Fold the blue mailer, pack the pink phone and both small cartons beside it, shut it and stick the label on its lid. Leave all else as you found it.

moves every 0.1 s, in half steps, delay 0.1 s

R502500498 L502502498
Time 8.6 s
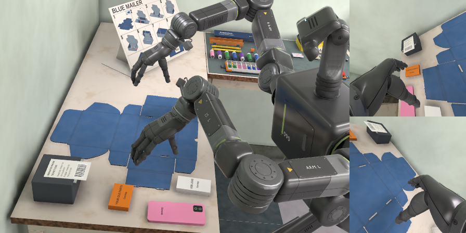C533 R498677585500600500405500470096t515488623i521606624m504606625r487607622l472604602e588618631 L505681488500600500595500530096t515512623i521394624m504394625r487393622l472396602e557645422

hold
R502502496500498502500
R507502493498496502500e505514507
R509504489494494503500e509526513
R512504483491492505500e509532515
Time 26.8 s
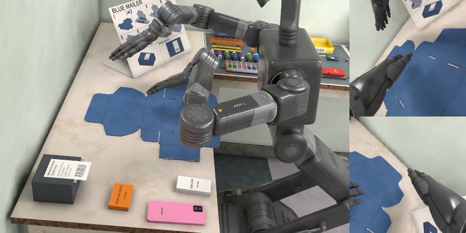C533 R484681624500600500401500488030t555604575i527644597m504653602r483645598l460623585e546655693 L521697586502600499588498453039t572413585i525365606m504354609r483358601l461377586e532662498

Lt442587531i497519512m500531512r504524515l510515514
Li499514506m500520505r503519509
L500502500t470529499m500510501r501513505l505507505
Lt488511497i500505502l502503502
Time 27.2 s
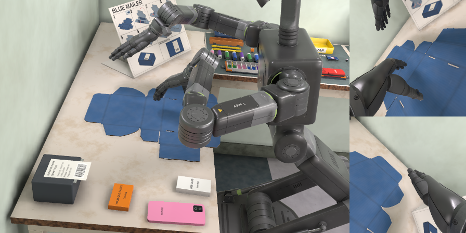C533 R484681624500600500401500488030t555604575i527644597m504653602r483645598l460623585e546655693 L521697586502600499588498453096t523506625i521392623m504391625r487386619l470393600e532662498

Lt494504499l501503502
Rt503499501i499498502m500499501 Ll501501501
Rt519481511i496490510m499477517r500492507l500499500 Ll501501501
Rt522453529i492477519m499431522r502453523l502479515
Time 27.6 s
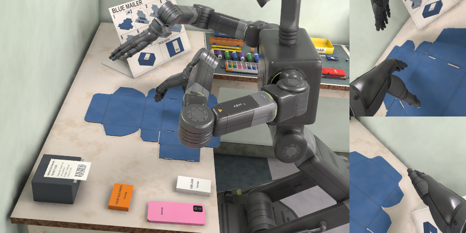C533 R484681624500600500401500488030t557603575i526642599m504652603r483645598l460623585e546655693 L521697586502600499588498453096t516512623i521394624m504394625r487393622l472395602e532662498

Rt500425543i490469522m501400490r505410505l511437514
Rt457410540m502420459r507410466l518421485
Rt445428522i497483508m503460452r506444450l514442462
Rt458457504i499492503l511478463
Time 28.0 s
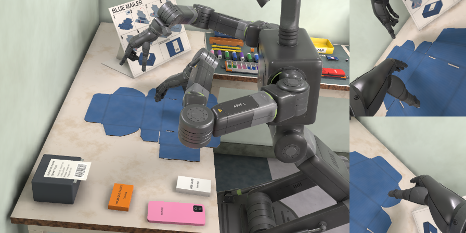C533 R484681624500600500401500488046t551518624i516611622m505548590r489546591l471547589e546655693 L521697586502600499588498453096t515512623i521394624m504394625r487393622l472396602e532662498

Rt482480497l505498484
Rt489493498r500500494l502500494
Rl501500496
hold
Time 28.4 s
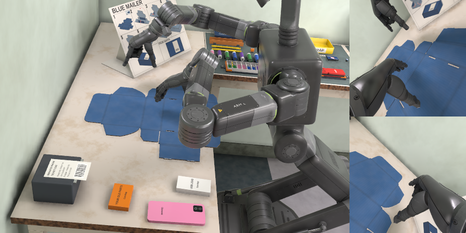C533 R484681624500600500401500488070t518488623i515602625m506543575r490540568l479539562e546655693 L521697586502600499588498453096t515512623i521394624m504394625r487393622l472396602e532662498

Rl500500499
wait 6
R480510482500500498500t500502500i500498500 L507510493t500494501i500506501m500504500r500502500l500501501
R455520463500500496500t500507501i500493500 L513522487t500488501i500512501m500509500r500508500l500505503
R435530447501502494500t500512501i500490500 L516530483t500485501i500515501m500513501r500512500l500508504
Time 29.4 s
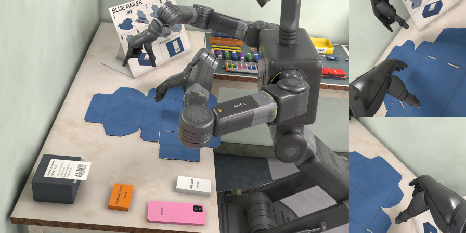C533 R483681623500600500401500488068t515489623i515601625m506543575r490540566l479539560e545655692 L521698586502600499588498453096t515511623i521396625m504394625r487393622l472396602e532663497

R424532440501502494500t500513500 L516530483500498500500t499488500i500511500m500513500r500511500l500508504
R420534438501502494500t500513494i500491491 L514528483t499495500i500505500m500506500r500511500l500508504
R420536438501502494500t500513487i500488484 L513528487t500498500i500502500m500505500r500505500l500506503
R426536440501502494500t501511484i501489484 L509524491r500504500
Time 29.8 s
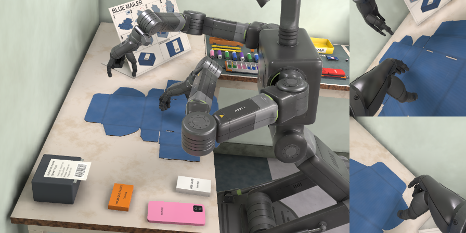C533 R467688610506600500401506489046t516504623i515588624m506543575r490540566l479539560e535657675 L524704583502600499589498454070t515495624i521411625m504409625r487407622l472405607e534667494

R431538441500502496500t500509488i501491490 L507522495t500499500
R441540446500502498500t499503496i499500500 L504520498
R449544449500500498500t500509498i501494500m500500497r500501498l500500498 L504522500
R460546454500500498500t500502499i500497499m500500499r500500499l500500499e497496405 L502520500
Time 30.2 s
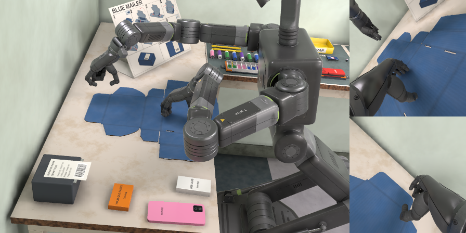C533 R453696598511599501401511490028t516517608i516576609m506543575r490540566l479539560e530657653 L525709581502600499589498454068t515495624i521412625m504411625r487411622l472409609e536670492

R468546457t501502498i501499497l500500501e503492408 L502522500
R473538465t500500499i500498498m500500501r500500501l500500501e506496416 L502526498
R477534472t501507498i502491497m500500499r500500499l500500499e511500407 L502532498
R482526480500500500500t500501500i500499500m500500501r500500501l501500500e519496405 L504536498
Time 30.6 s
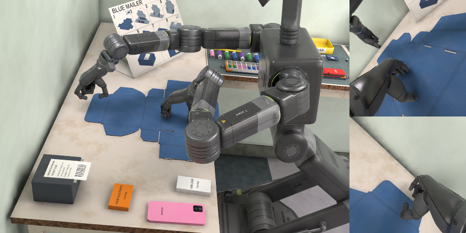C533 R446705589512599501401512490023t516520606i517573607m506543574r490540566l479539560e531656632 L525710582500600500589500454067t515495624i521413625m504413625r487411622l472409609e537671491

R493514489e514496443 Li500497500m501497501
Rr500500501l500500501
Lm501497502
L504536498496500496500t501498501m501496502
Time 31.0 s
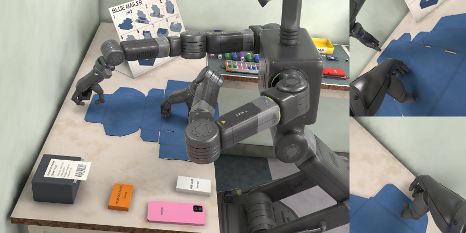C533 R444708586513599501401513490021t516522606i517572607m506543574r490540566l479539560e533656620 L525710582500600501589500454067t515495624i521414625m504414624r487411622l472409609e537671492

R498502500 Li500496501
Lm501495502
hold
R500508502 Li500495500m501494502
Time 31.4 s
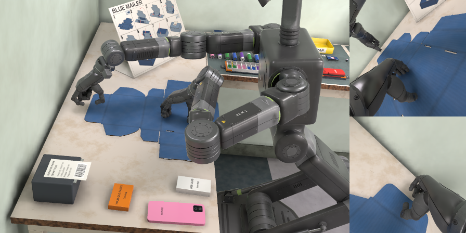C533 R444708586512599501401512490022t516521606i517572607m506543574r490540566l478539560e533656619 L525710582500600501589501454067t515495624i521414626m504414625r487411622l472409609e537671492

R504522502 Lt501498500
R508534503 Li500494499m501494501
R506534501 Lm501493501
R506526501500500500500
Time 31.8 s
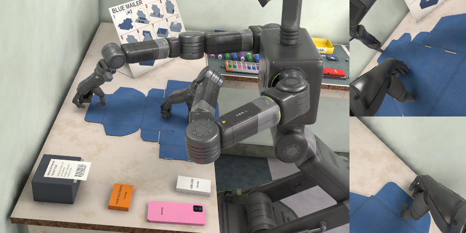C533 R445712586512599501401512490022t516521606i517572607m506543574r490540566l478539560e532659625 L525710582499600501589501454067t515495624i521414626m504414625r487411622l472409609e537671491

R510512499 Lt501497501i500494500
R514506501 Lm501493502
R516506502i500500501 Li500494500
R516506502 L502538498
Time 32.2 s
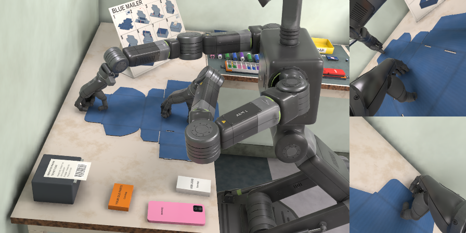C533 R447714586512599501401512490022t516521606i516574607m506543574r490540566l478539560e531662631 L525710581500600500589500454067t515494624i521413625m504413625r487411622l472409609e537671492

R512502501 Lm502492502
R508498501i500493500 Li500494500
R506494501i501490499
R504492500i501489498 Lt501498500
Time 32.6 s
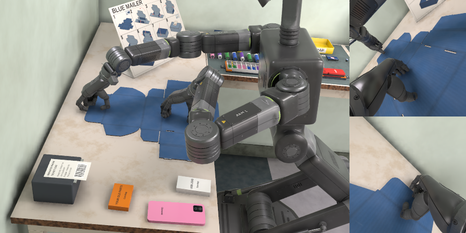C533 R449713586511599501401512490026t516521606i515580609m506543574r490540566l478539560e531662635 L525710581500600501589500454067t515495625i521412625m504413625r487411622l472409609e537671491

Ri502487497 Lm501491502
R504500502i502486496 Li499493499
Ri502484496
Ri503483495 Lm501490502
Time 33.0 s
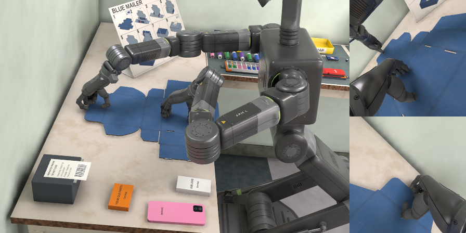C533 R449712586512599501401512490026t516521606i515580610m506543574r490540566l478539560e530661635 L525710581500600501589501454067t515495624i521412626m504413625r487411622l472409609e537671491

Ri503482494 Li500502500m501489503
R506502499i503482494 Lt500496500i501505500
R508492499i503481493 Li501505501
R512482499i503481493 Lt500495501i500504501m500487504
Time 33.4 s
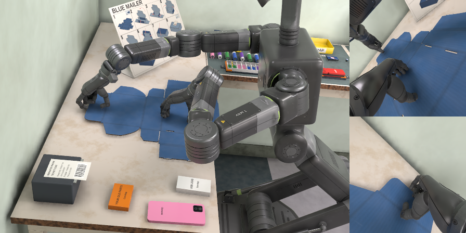C533 R448712586512599501401512491025t516521606i516578609m506543574r490540566l478539560e530661635 L525710582500600500589500454070t516496624i521408625m505414624r487411622l472409609e536671492

R514476499i503480492 Lm500486503
R516474498i504479491e496482516 Lt500494501i500503500m499485503
R519474496i504479491e496478518 Lt500493501i500503500
R523474494i504478491e498476518 Li500504500m499484503
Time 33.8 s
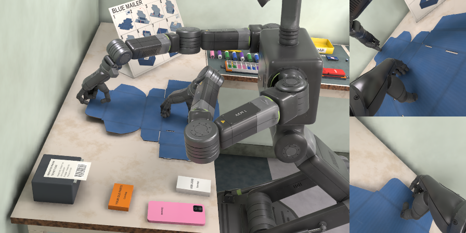C533 R449706586511599501401511491024t516521606i516578609m506543574r490540566l478539560e530658637 L525710582500600500589501454069t515497624i521410625m505415625r487411622l472409609e536671492

R527476495i504478491e498476520 Lm499483502
R521478494i504478491e499480512 Lt500492500
R494488495i502489496 Lm499482502
R461492504i498510506
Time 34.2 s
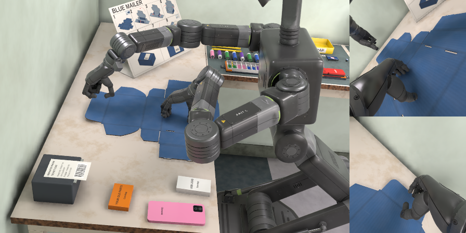C533 R453700585512599501401512491015t516521606i519558600m506543574r490540566l478539560e530653640 L525710582500600500589500454067t515495625i521413625m504413625r487411622l472409609e537671492

R460512502i497515508
R468530503i497513506
R474544501
R480546502
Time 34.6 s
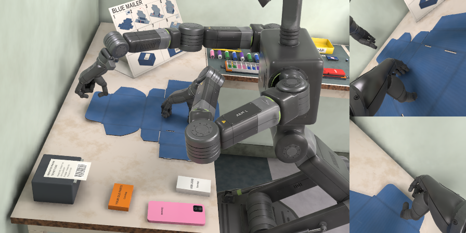C533 R446701586513599501401513490021t516521606i517570607m506543574r490540566l478539560e531653628 L525710582500600500589501454067t514494624i521412625m504412625r487411622l472409609e537671492

R490530501 Lt501494500i500501500
R496512502 Lm499483502
Lt501494501
hold
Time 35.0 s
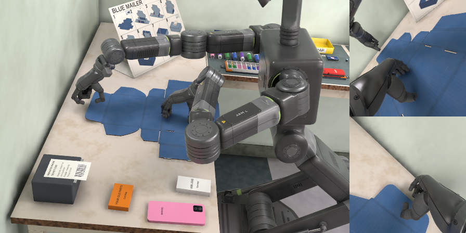C533 R444707586512599501401512490022t516521606i517572608m506543574r490540566l478539560e533655620 L525710582499600500589501454067t515494624i521412625m504412625r487411622l472409609e537671492

Lt502494501
hold
R498516504
R501532508500502500500
R505540511 Li501500500
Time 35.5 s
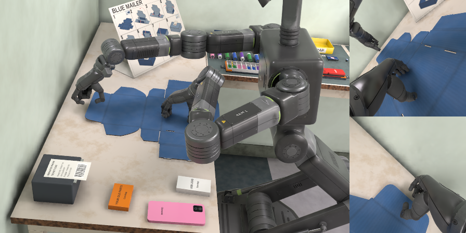C533 R444708586512599501401512490022t516521606i517572608m506543574r490540566l478539560e533656620 L525710582500600500589500453067t515494625i521413625m504412625r487411622l472409609e536671492

R505538507 Lt502495500
R510524501
R520512498
R522498502 Li500499501
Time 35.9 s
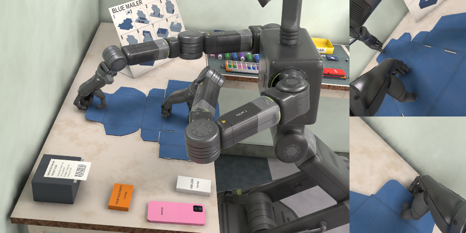C533 R446714587512599501401512491021t516521606i517572608m506543574r490540566l478539560e531660629 L525710581499600500588501453067t515494624i522413625m504412625r487411622l472409609e537671492

R516484502 Lt502495501
R510472499i500499499 Li499499500
R510468499e496476516
R516470500e496476522
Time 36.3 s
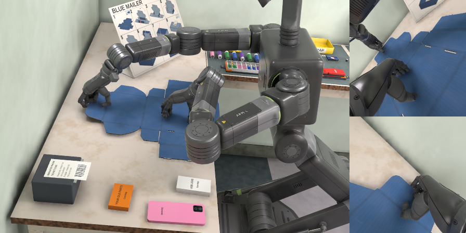C533 R450710587512599501401512491022t516521606i516574608m506543575r490540566l478539560e530659637 L525710582499600501588501453067t515494624i522413626m504411625r487411622l472409609e537671491

R524468498 L500538498
R534474497i501496498 Lt501496500m500492501
R543478496m500500499 Lt501492500i500503500m500501500
R553490497i501491497 Lt501487500i500506500m500504500
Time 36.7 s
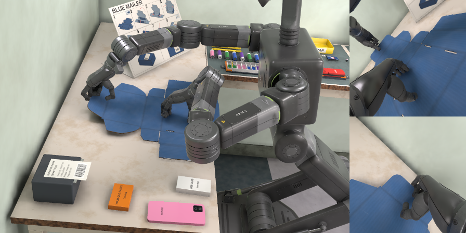C533 R454703587511599501401511491025t516521606i516579609m506544575r490540566l478539560e530655643 L525710582499600500588501453070t515495625i521412626m504410625r487411622l472409609e537671492

R559502496i501489497 Lt501483500i500507500m500505500
R559512496i502487496m501500500 Lt501485500i500506500
R557520498i502488496e503504534 Lt501488500i500504500m500503500
R551528497m500500501 Lt501490500i500503500
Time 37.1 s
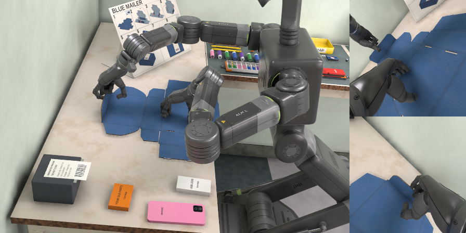C533 R465701586511599501401511492023t516521606i516575608m506543573r490540566l478539560e530654652 L525710582500600501589500454070t515497624i521413625m504411624r487411622l472409609e537671492

R543536496i501493498 Lt501491501i500502501m500502501
R534546497 Lt501493501i500501501
R524548498i500497500 Lt501494501
R508524499i500499501
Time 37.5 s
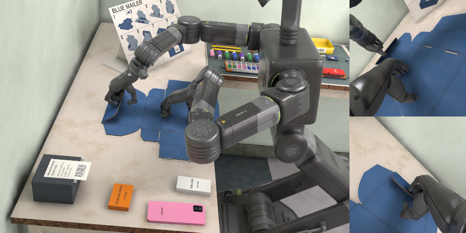C533 R474707586511599501401512491019t516521606i517568605m506543574r490540566l478539560e531657657 L525710582500600501589501454070t514497624i521413625m504411624r487411622l472409609e537671492

R490486501500500498500i500500502 Lt501491500i500502500
R470462501500502498500i499502502 Lt501489500i500503500m500503500
R454462501500504498500i499503502 Lt501488500
R446476501500508498500i499504502 Lt501490500
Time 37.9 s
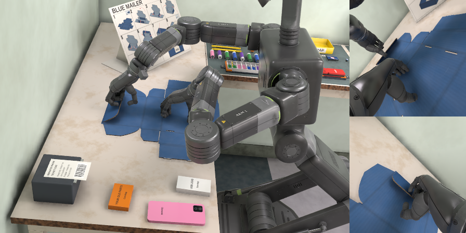C533 R472705586512599501401512492019t516521606i517567606m506543574r490540566l478539560e531657656 L525710582500600501589501454070t514497624i520413625m504411624r487411622l472409609e537671492

R443492502500514500500 Lt501492501i500502501m500503501
R448504501500516500500i499503501e497492453 Lt501493501i500501501m500502501
R452508501500516498500i500502500 Lt501494501
R464506500500510500500 Lt501495500i501500500
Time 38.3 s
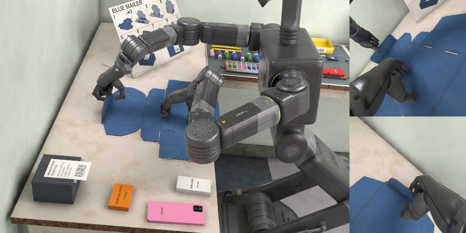C533 R461702586514599500401514501021t516521606i517572608m506543574r490540566l478539560e530654647 L525710582500600501589501454070t514497624i520413625m504411625r487411622l472409609e537671492

R484506500500504500500 Lt501492500i501501500
R496504502 Lt501490500i500502500m500503500
Lt501491501m500502501
Rt500501500i500499500 Lt501493501i500501501
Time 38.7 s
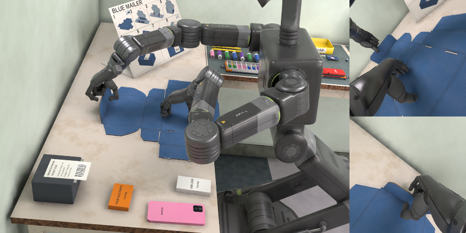C533 R457703586515599500401515505022t516521606i517573608m506543574r490540566l478539560e530654641 L525710582500600501589501454070t515497624i521413625m504411624r487411622l472409609e537671492

Rt501505500i501495500 Lt501494501m500502501
R498504500 Lt501495501i500500501
Ri501495500 Lt501495500
R496506500t500502500i500495500 Lt501492500i500501500
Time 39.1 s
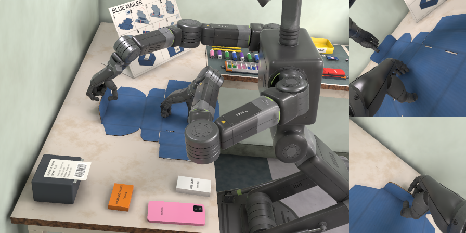C533 R456703586514599500401514505016t517525607i518569608m506543574r490540566l478539560e530654641 L525710582500600501589501454070t514497624i520414626m504411625r487411622l472409609e537671491

Ri500495500 Lt501488500i500503500m500503500
Rt500502500i500495500 Lt501489500
R498506502t501503500i501495500 Lt501491500i500502500
Rt501504500i501495500 Lt501493501m500502501
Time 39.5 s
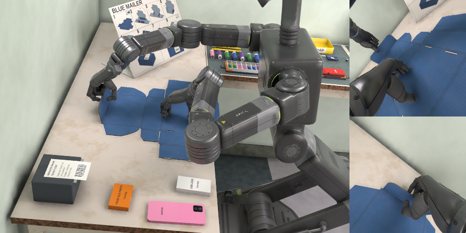C533 R456703586514599500401514505011t517527607i518563608m506543574r490540566l478539560e530654641 L525710582500600501589501453070t514497624i520413625m504411624r487411622l472409609e537671491

R496506502t500504500i500495500 Lt501494501i500501501
Rt500504500i500495500 Lt501495501
Rt500503500i501495500 Li500500501
R498506502t500503500i501494500 Li501499500
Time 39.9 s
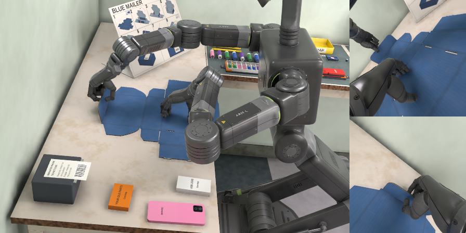C533 R456703586514599500401514505003t518532607i518557609m506543573r490540566l478539560e530654640 L525710582500600501589501453070t514497624i520414626m504411625r487411622l472409609e537671491

Rt500503499i500499499 Lt501494501i501500500
R498506500t500504500 Lt501492500i500501500
Lt501493500
Rt500503500i500501500
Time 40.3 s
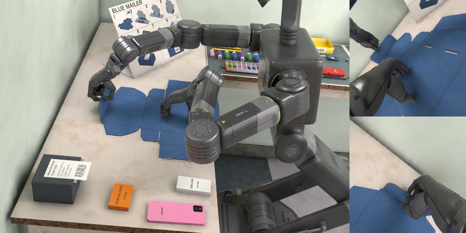C533 R455703586514599500401514505000t518536606i519556608m506543573r490540566l478539560e530654640 L525710582500600501589501454070t515497624i521413625m504411625r487411622l472409609e537671492

Rt500503500 Lt501494500
R504492500499500506500t500504500 Lt501495501i501500500
R512472499500500516500t500504500
R522448500502500524500t500499500i500499500 Lm500501501
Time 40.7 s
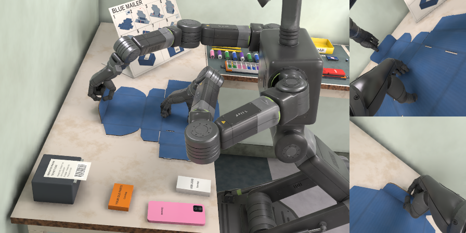C533 R456702586511599500401511505000t518540607i519557608m506543574r490540566l478539560e530654641 L525710582500600501589501453070t515497624i521413625m504411624r487411622l472409609e537671491

R530432499501500530500t501503497i501495497m500500499r500500499l500500499 Lt500496501
R538428498501500534500t501507495i502491495m500500497r500500497l501500497e505458551
R544430498503500534500t501510494i502490494 Li500499501
R551434497503500532500m500500497r500500497l501501497
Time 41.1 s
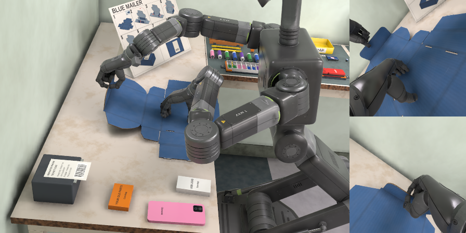C533 R462687586487599500401487505000t518541606i520555607m506543572r490540564l479539558e530648653 L525710582500600501589500454070t515497624i521414625m504411624r487411622l472409609e537671492

R555436495503500532500i501490494m500500497r500500497l501500497 Lt501493500i500501500
R559440496501500532500m500500497r500500497l500500498 Lt501490500i500502500m500502500
R563444496501500530500m500500497r500500497l500500498e509466515 Lt501487500i500504500m500503500
R567452495501500528500m500500497r500500497l500500498e509466513 Lt501489501i500503501
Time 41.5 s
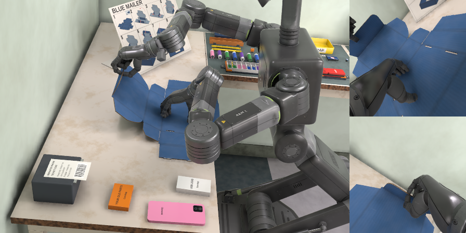C533 R473673585463593502407463505000t518541606i519555608m506544569r491540561l479539555e532641660 L525710582500600501589501454070t514497624i521413625m504411624r487411622l472409609e537671492

R569458495503500528500e508468505 Lt501491501i500502501m500502501
R565468496502500524500m500500497r500501498l500501498 Lt501493501i500501501
R557476496502500520500 Lt501494500
R520494498501500506500 Lt501492500
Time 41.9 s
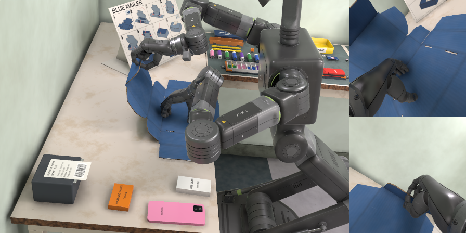C533 R487663584445583503417445505000t518541606i519555608m506544565r491540558l479540552e534634661 L525710582500600501589501454070t514497624i520413626m504411625r487411622l472409609e537671491

R474516501499500488500t501510494m500501498r499501499l500501499 Lt501490500i500503500m500503500
R435538504499500474500
R419552504497500466500e494524497 Lt501492501i501502500m500502501
R423556504497500466500r500501499l500501499 Lt501493501i501501501m500502501
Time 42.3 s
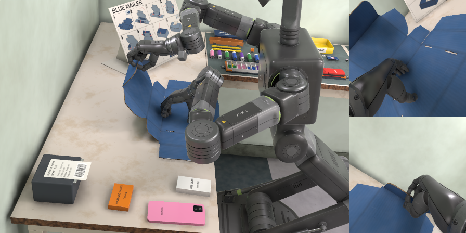C533 R481667584453588503412452505000t518541606i519555608m506545563r490541557l478541551e533636661 L525710582500600501589501454070t514497624i520413625m504411624r487411622l472409609e537671491

R435552504499500470500 Lt501494501
R458536502498500480500 Lt501495500
R482518502 Lt501494500
Lt501491500i500502500
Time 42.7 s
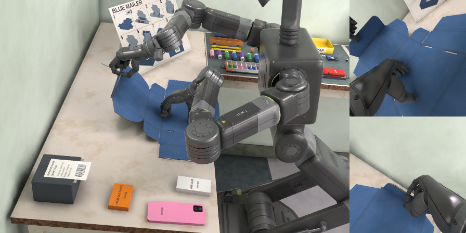C533 R470676585469595502405469506000t518541606i519555608m506545563r490542556l478542551e532641659 L525710582499600501589501454070t514497624i521414626m504412625r487411622l472409609e537671491

R498504500 Li500501500
Rt501509494r500501500 Lt501493501
Rt501504498i501495498 L500520496t501495501i501500500
Rt500499500i500500501r500499500 L496496496
Ri500501500r500499500 L491472487t500497500
